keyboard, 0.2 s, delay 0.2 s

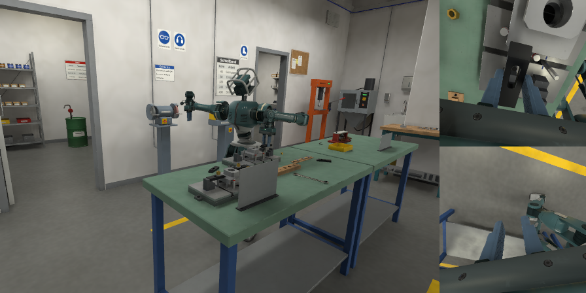R -251 279 2166, 0 100 0, 34 0 94, 26. L 335 378 1714, -2 100 -1, -66 -1 75, 29. Base. Camera 502, 1 23 97, 100 -3 0

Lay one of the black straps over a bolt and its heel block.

L> f5 x29
